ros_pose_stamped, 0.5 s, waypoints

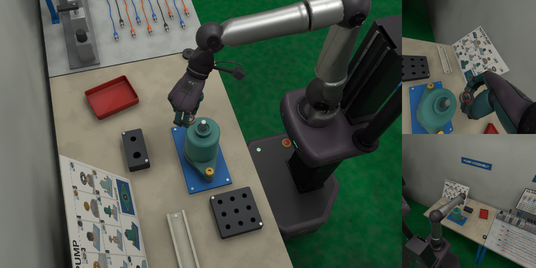R 523 33 1100, 1 -1 -100, 74 67 0, 27, tips 16 25 124, 23 67 125, 5 66 126, -10 43 56, -22 42 51. Base. Camera 686 576 2022, -17 -46 -87, -96 28 4
pose: {position: {x: 0.5228, y: 0.0328, z: 1.0998}, orientation: {x: 0.406, y: 0.914, z: -0.001, w: 0.005}}
gripper: {position: 0.0269}
thumb: {thumb_x: 0.0158, thumb_y: 0.0249, thumb_z: 0.1242}
index: {index_x: 0.0233, index_y: 0.0672, index_z: 0.1253}
middle: {middle_x: 0.0053, middle_y: 0.0664, middle_z: 0.1255}
ring: {ring_x: -0.0100, ring_y: 0.0427, ring_z: 0.0560}
little: {little_x: -0.0216, little_y: 0.0417, little_z: 0.0510}
base: {forward: 0.0000, left: 0.0000, turn_left: 0.000}

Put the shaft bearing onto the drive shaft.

pose: {position: {x: 0.4811, y: 0.0398, z: 1.0948}, orientation: {x: 0.449, y: 0.893, z: -0.001, w: 0.003}}
gripper: {position: 0.0121}
thumb: {thumb_x: 0.0177, thumb_y: 0.0475, thumb_z: 0.1173}
index: {index_x: 0.0218, index_y: 0.0570, index_z: 0.1222}
middle: {middle_x: 0.0053, middle_y: 0.0547, middle_z: 0.1213}
ring: {ring_x: -0.0101, ring_y: 0.0430, ring_z: 0.0559}
little: {little_x: -0.0213, little_y: 0.0417, little_z: 0.0510}
base: {forward: 0.0000, left: -0.0002, turn_left: 0.000}
